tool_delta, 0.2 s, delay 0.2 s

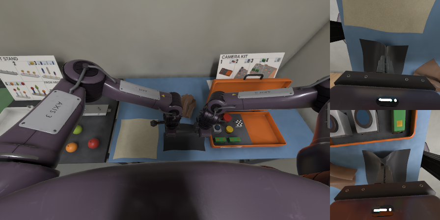R 195 663 249, -1 100 0, 1 0 -100, 2. L 31 662 249, 0 100 0, 0 0 100, 2. Base. Head -3 58. Camera 725, 0 85 52, 100 0 0

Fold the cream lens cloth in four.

R499494457500501500498 L501505457500500500498 B500500500 E500500
